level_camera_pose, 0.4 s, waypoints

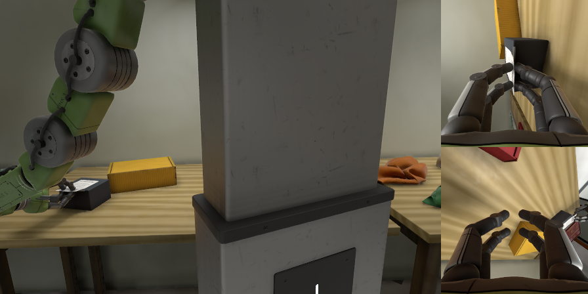R -4 233 1033, -43 88 -22, -62 -46 -64, 15, tips 19 -16 147, 18 15 147, -18 15 146, -18 -15 147. L -506 324 814, 23 26 94, -6 97 -25, 0, tips 18 5 147, 18 -10 147, -18 -9 147, -18 6 147. Base. Camera 402, -1 23 97, 100 3 0
R499558508457588478438454436015t500500500i500500500m500500500r500500500 L373581454523526594494597475000t500500500i500500500m500500500r500500500 B500500500

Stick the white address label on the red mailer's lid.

Rm500501500 L374579454t500489495i500515493m500515494r500485492
